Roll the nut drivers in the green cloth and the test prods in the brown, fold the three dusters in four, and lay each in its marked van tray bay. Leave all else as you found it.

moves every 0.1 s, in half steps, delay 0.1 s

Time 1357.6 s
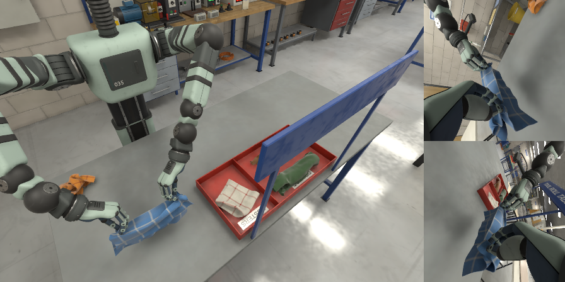C545 R434648316518594471591495542000t513541603i518554605m503553606r489549603e370553353 L471648343519594472567508573000t513461604i517448605m503449605r489455603e499561426

R501522502503500501500 L499520504
R503528501504500501500 L499524503503502503500
R503528501505500503500 L499524503
R499524509506500504500 L496524508506500504500
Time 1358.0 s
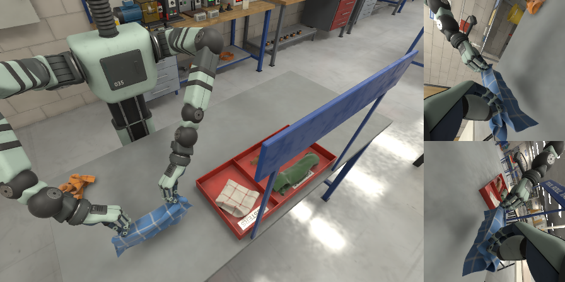C545 R434653316517595473591495541000t513541603i518554605m503553606r489549603e371557352 L471653343517595474568508573000t513461604i517448605m503449605r489455603e499563425

R494518515506500504500 L494522515508502504500
R491518518506498504500 L493518517508502504500
R491518518506498506500 L491518518508502504500
R492518515508498506500 L492518515508502506500e506522498
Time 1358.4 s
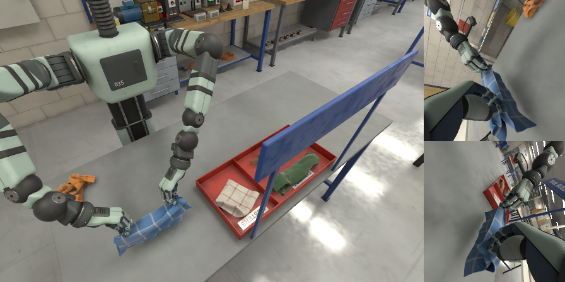C545 R432658319513597479591497542000t513541603i518554605m503553606r489549603e373560351 L469658346514597479569506572000t513461604i517448605m503449605r489455603e499567424

R492516515508498506500 L494516515508502506500
R494514515508498504500 L494516515506502504500
R492516515508498504500 L490516516506502504500
R490516516508500506500 L490516516508502506500
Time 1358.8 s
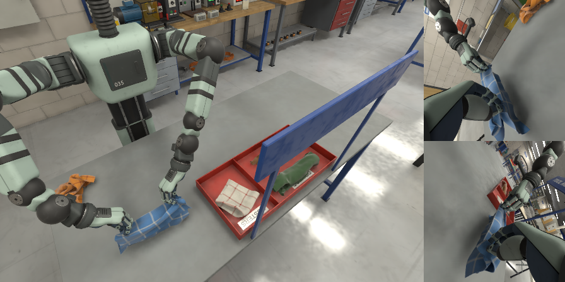C545 R431662321511598484590497543000t513541603i518554605m503553606r489549603e374562350 L468662348510598484569505572000t513461604i517448605m503449605r489455603e500570424

R490514516506500506500 L492514515508500506500
R493516517506498504500 L493518517508502504500
R493520517506496504500 L491520518508504504500
R492520515506496504500 L490520516506502504500
